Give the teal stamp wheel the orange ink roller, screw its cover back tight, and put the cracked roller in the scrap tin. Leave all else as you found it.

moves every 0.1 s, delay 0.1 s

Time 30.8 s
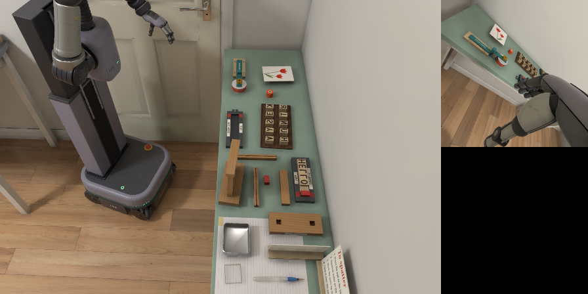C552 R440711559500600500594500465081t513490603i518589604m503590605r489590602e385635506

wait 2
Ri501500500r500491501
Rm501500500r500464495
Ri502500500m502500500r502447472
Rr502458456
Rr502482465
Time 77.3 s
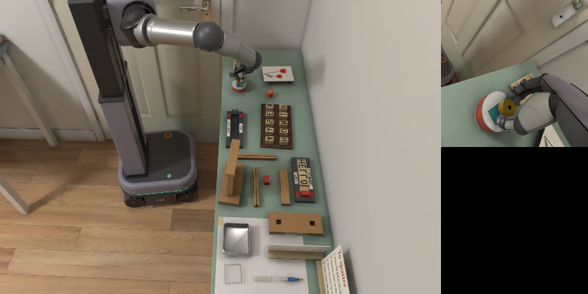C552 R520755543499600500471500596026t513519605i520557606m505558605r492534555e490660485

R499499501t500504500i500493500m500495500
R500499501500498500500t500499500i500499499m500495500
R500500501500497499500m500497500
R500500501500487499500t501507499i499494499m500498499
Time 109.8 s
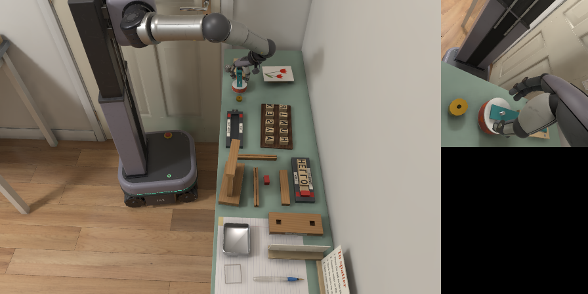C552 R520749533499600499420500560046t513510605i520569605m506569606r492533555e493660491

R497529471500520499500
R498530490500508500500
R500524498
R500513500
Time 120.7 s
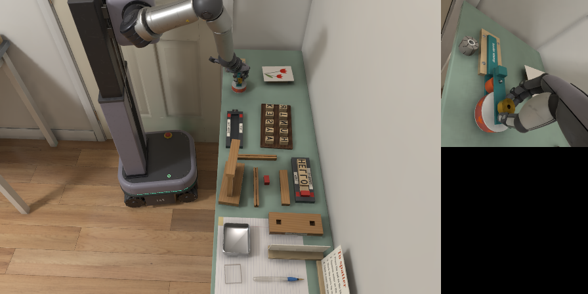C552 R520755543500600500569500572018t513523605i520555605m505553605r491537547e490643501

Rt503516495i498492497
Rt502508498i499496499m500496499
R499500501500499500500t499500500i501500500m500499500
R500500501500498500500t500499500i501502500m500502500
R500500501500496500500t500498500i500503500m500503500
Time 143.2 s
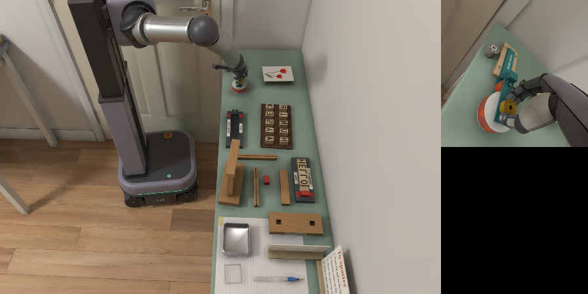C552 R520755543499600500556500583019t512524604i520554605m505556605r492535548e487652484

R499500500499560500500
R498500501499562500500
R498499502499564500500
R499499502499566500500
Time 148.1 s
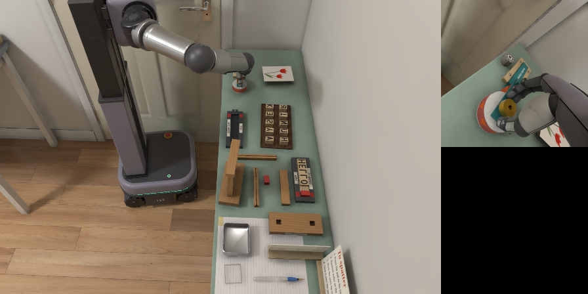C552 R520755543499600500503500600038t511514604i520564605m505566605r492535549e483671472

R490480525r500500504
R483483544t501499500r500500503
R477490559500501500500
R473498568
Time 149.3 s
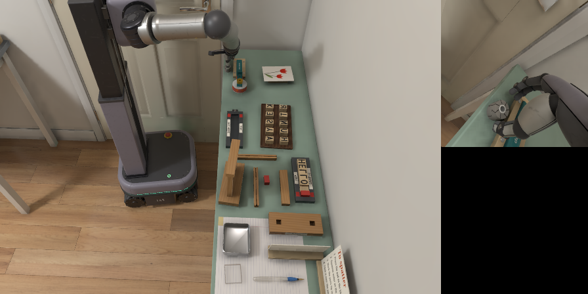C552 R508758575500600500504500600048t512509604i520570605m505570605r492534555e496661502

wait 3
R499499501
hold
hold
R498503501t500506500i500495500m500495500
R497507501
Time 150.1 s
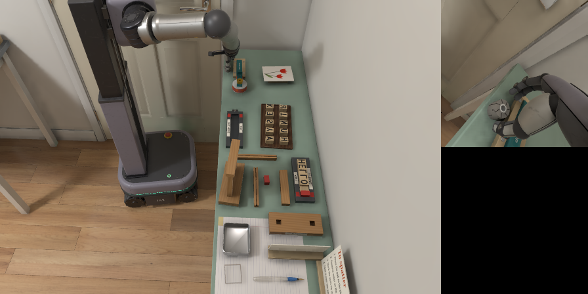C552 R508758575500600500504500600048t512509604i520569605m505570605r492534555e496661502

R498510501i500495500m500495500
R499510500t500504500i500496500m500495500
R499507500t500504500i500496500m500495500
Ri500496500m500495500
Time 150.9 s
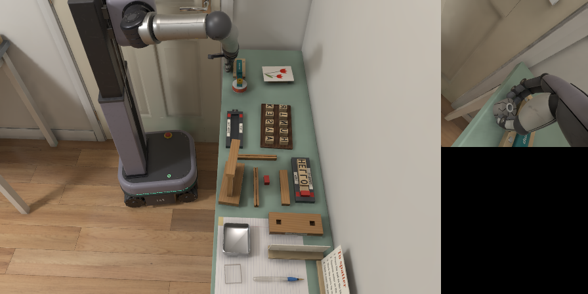C552 R508762575500600500504500600026t513519605i520558605m505557605r492534555e497663504

R500497501i500497501m500501500
R499492501i500496500
R499481501t500502500i500499500m500499500
R499467500t501509499i499497499m500496499
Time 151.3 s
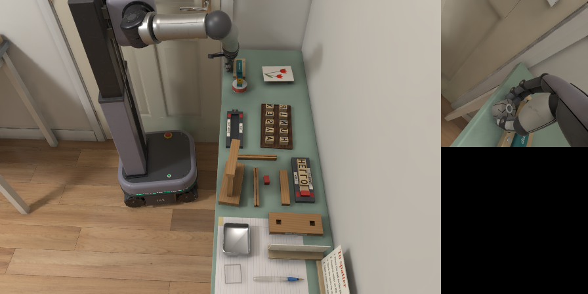C552 R508760575500600500504500600027t512517605i520556606m505558605r492534555e497661503

R501455495t501513497i499496498m500495498r500500497
R503448485500501500500t501509498
R507454467500502500500t501510498i499495499
R511468446500503500500i499494499m499495499r500500498
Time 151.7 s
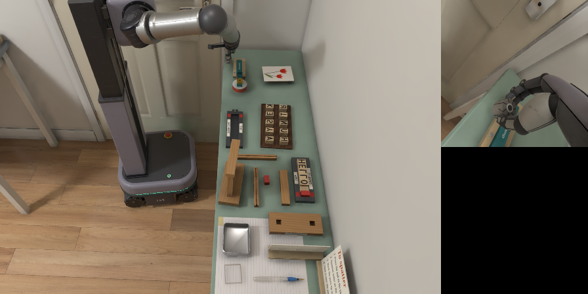C552 R509746572500600500505500600024t513520604i520556605m506557605r492534552e494654498

R513482430500504501500t501512497r500500498
R515490422500505501500t501513497i499493498m500494498r500500498
R515493421500505500500t501514497r500500498
R516494421500505500500r500500498
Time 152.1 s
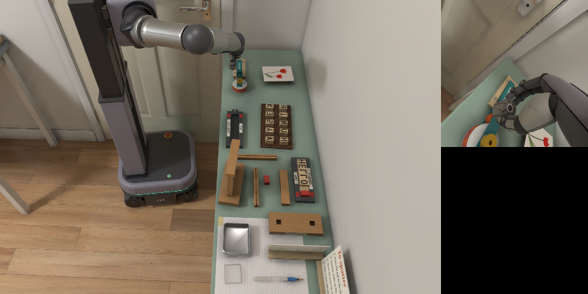C552 R514739545500600500511500599023t513520604i520556605m505556605r492534550e478657470

R516495421499505500500i499493498r500501498
R516495420499505500500
R517495420499505500500
R517494420499505500500
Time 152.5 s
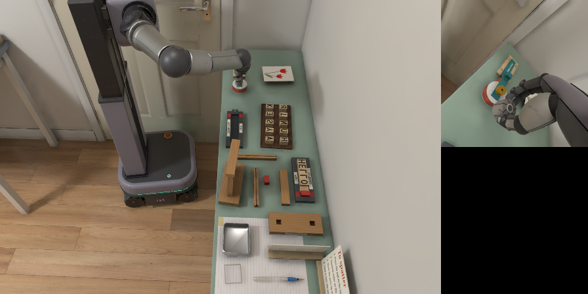C552 R520737518500600500516500599023t513520604i520556605m506556605r492535548e463665456

R517494420499505500500r500501499
R517494419499505500500
R517495419499505500500
R518494419499505500500
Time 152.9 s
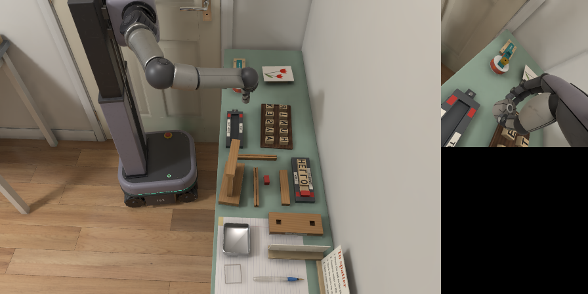C552 R525735491500600500522500598023t513520604i520556605m506556605r492536547e455669451

R518494420499505500500
R518494420499505500500
R517494423499505500500
R516494426499505500500
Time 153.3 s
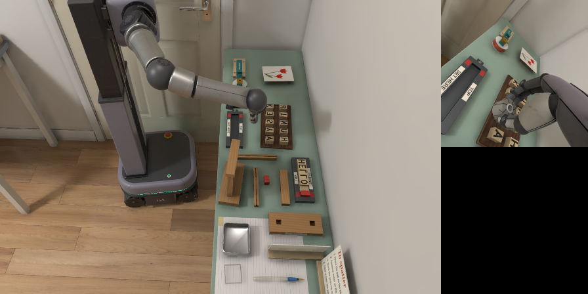C552 R531734467500600501527500596023t513520604i520556605m506556605r492536547e456669452

R514494439e536510518
R511495455499503500500e532515518
R506497474e523515513
R502499488
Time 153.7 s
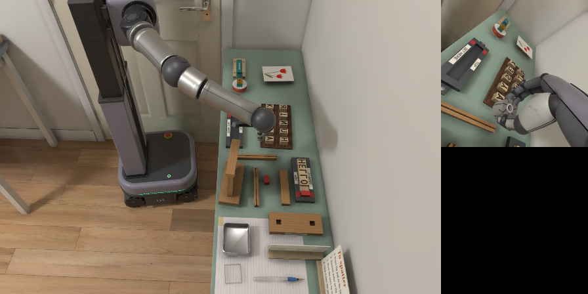C552 R535732446500600500531500595023t513520604i520556605m506556605r492536547e469673459

hold
hold
hold
hold
B499494500
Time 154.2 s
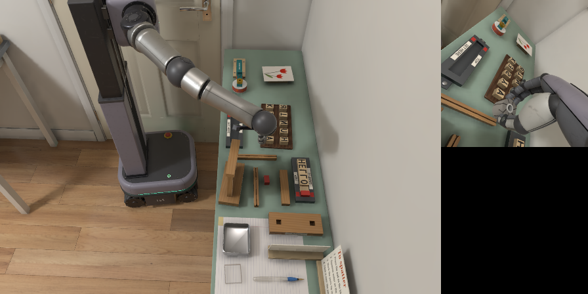C552 R536732445500600500532500595023t513520604i520556605m506556605r492536547e470674459

B497484500
B495472500
B494461500
B493451500
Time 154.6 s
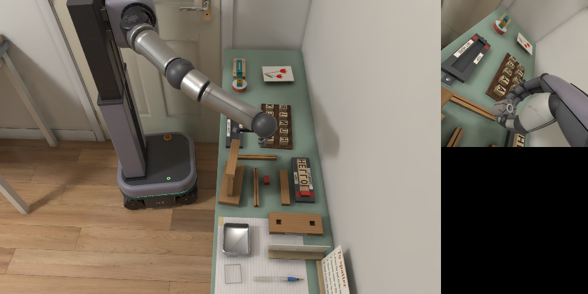C552 R535732437500600500532501595023t513520604i520556605m506556605r492536547e469674449

B492443500
B490437499
B489433499
Rt500514497 B489432500
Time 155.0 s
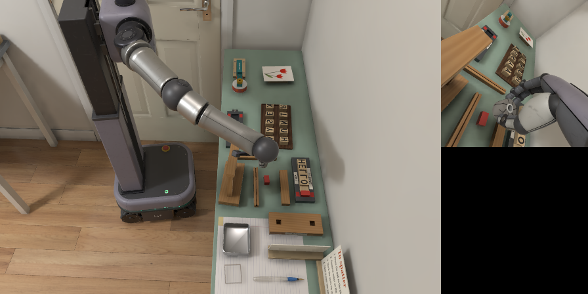C552 R534732416500600500532500595023t513520604i520556605m506556605r492536547e469674431

B490432500
B490435500
B491440500
B492447500
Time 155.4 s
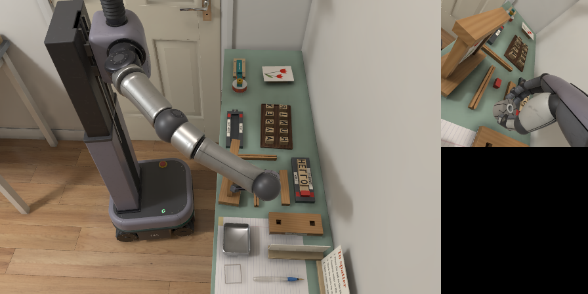C552 R533732387500600500532500595023t512520605i520555605m506557605r492536547e467674402

B493455499
B495465499
B496477500
B498488500
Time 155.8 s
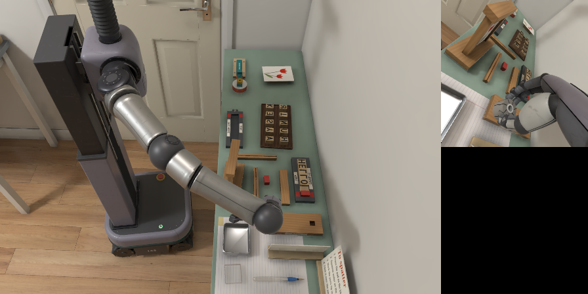C552 R532732366500600500532500595023t511520605i520555605m506557605r492536547e466673380

hold
hold
Rt502514496i500494499
hold
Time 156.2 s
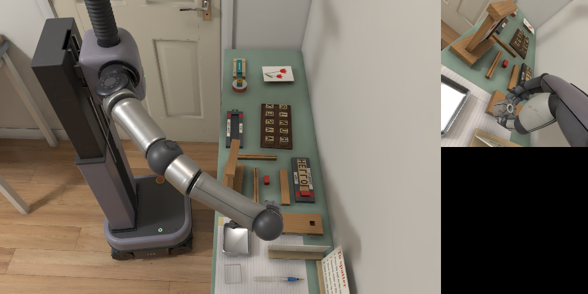C552 R532732365500600500532500595023t511520605i520555605m506557605r492536547e466673379

hold
hold
hold
R490499502
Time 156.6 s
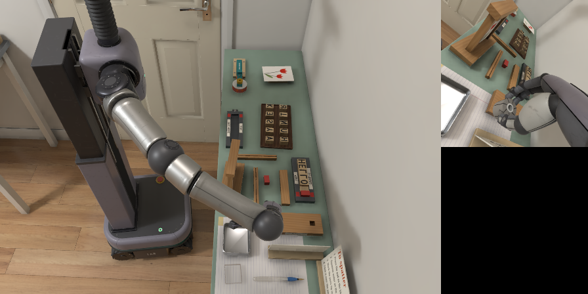C552 R532732364500600500532500595023t512521604i521556606m506557605r492536547e466674380

R479500502
R460502502500499500500t503513497i498493498m499493498
R446505504500498500500
R449517506
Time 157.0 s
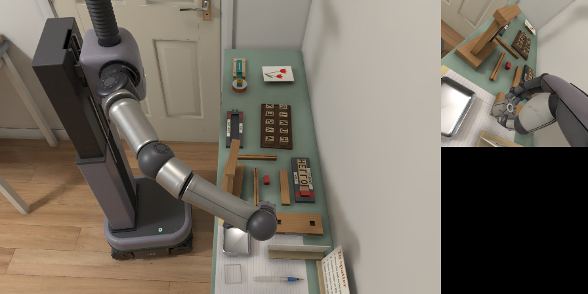C552 R524733365499600500532501595023t513521604i520556606m505557605r492536547e452673372

R462530506
R480540504
R492542502t501509498i500495499m500496499
R498534501t500509498
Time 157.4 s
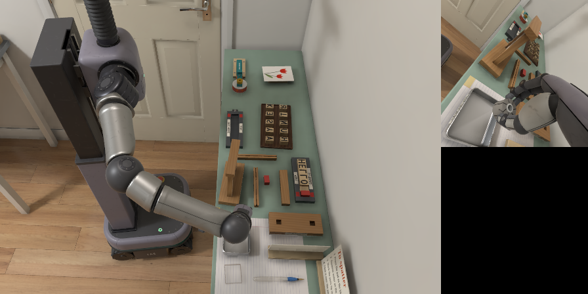C552 R511743366500600500530500595023t513521604i520556606m505556605r492536547e443676369

R500524501
R500512501
R500505501
hold
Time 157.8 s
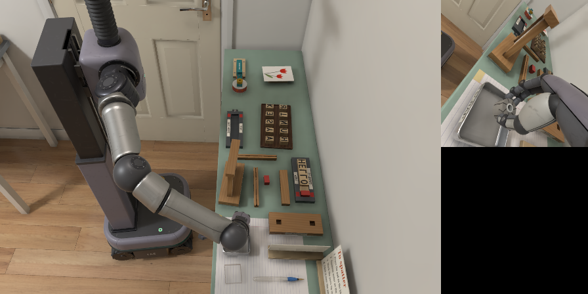C552 R511751366499600500530500595023t513521604i521556606m505557605r492536547e446676370

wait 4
R500498502
hold
hold
hold
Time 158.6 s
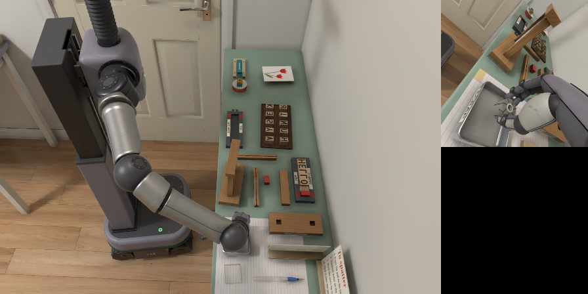C552 R511751366499600500530500595023t513521604i521556606m505557605r492536547e446676370

R503504501501500498500
R506511500501500497500
R506521500
R504526500
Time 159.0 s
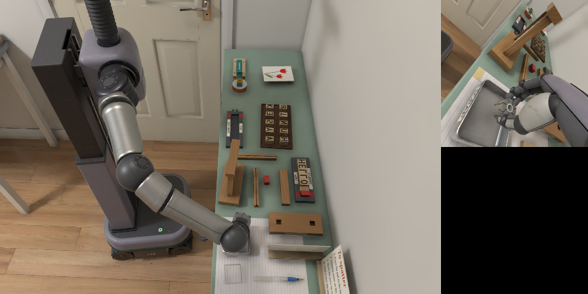C552 R513753366502600501530499595023t513521604i521556606m505557605r492536547e448676370

R501522501
R499514501
R499506501
hold
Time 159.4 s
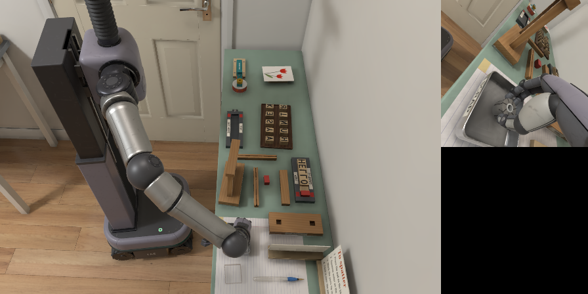C552 R513761366502600501530499595023t513521604i521556606m505557605r492536547e453679373

hold
hold
R499499501500499500500t500504499i499497499m500498499
Rt500501500i500500501m500500501
Rt500499500i500502500m500502500e498503500
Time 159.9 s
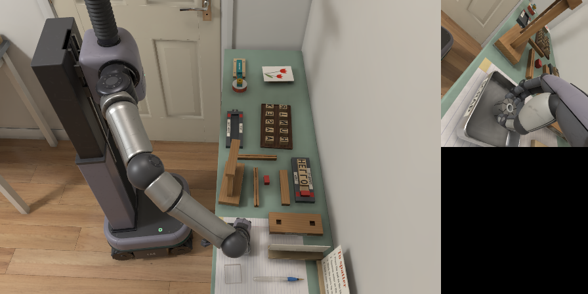C552 R513761366502600501530499595024t513520604i521556606m505557605r492536547e453679373

Rt500498500i500503500m500503500
R500499501500501500500t500497500i500504500m500504500
R500498501t500493500i500508500m500507500r500499502
R500493501t500495500r500499504
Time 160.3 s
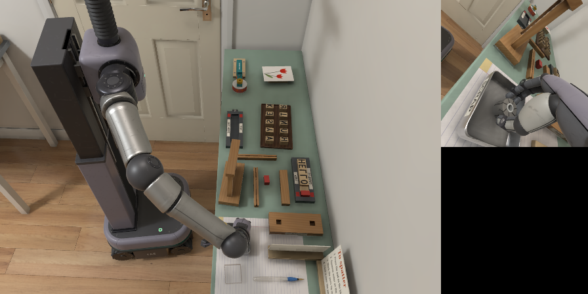C552 R513761366502600501530498595029t512518605i521559606m505560606r492536547e453679372

R500486501t500498500i499504499r500499504
R500472501r500499505
R499458501r500499504
R496445504r500500503
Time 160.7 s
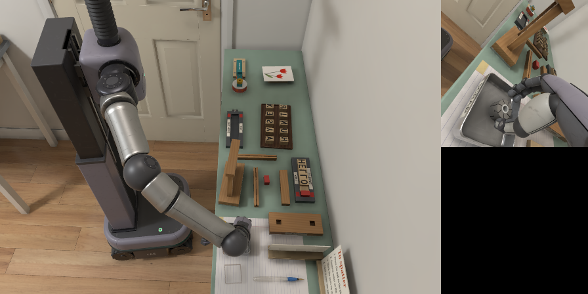C552 R514755366502600501530498595039t512514605i520565605m505566606r492534553e449677371

R491438508r500500502
R479442518
R468450526
R461462531
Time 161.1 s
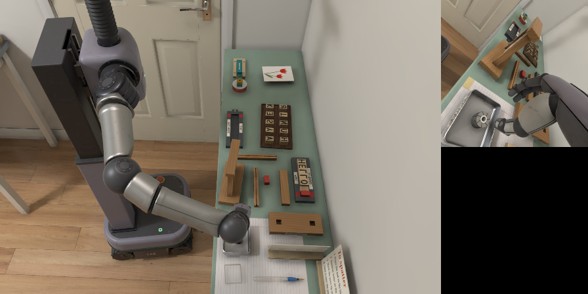C552 R511738368502600501530498595039t512514605i520565605m505566606r492534555e438677368

R462470531
R470479525
R480486518
R490493510
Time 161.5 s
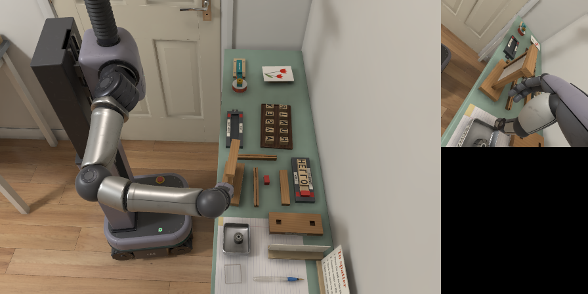C552 R497726378503600500531499595039t512514605i520565605m505566606r492534555e419685368

R496497505
hold
hold
hold
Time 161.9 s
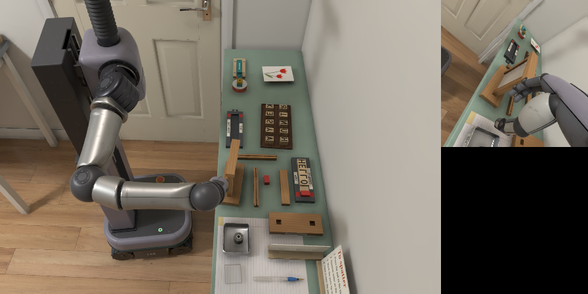C552 R496725380502600501530498595039t512514605i520565605m505566606r492534555e418685368

hold
hold
R501500501
hold
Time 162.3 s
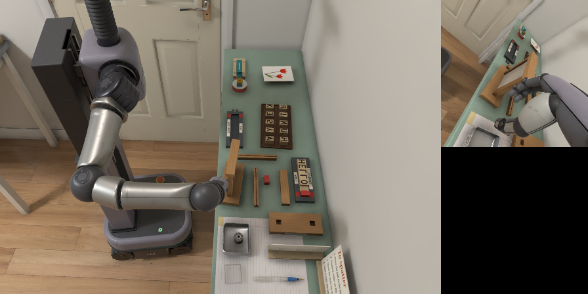C552 R496725380502600501530498595039t512514605i520565605m505566606r492534555e418685368

hold
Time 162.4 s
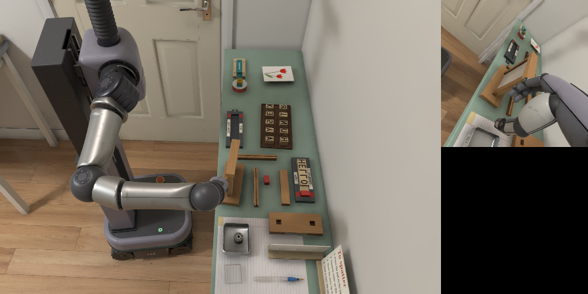C552 R496725380502600501530498595039t512514605i520565605m505566606r492534555e418685368

R500500501
hold
hold
hold
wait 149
done
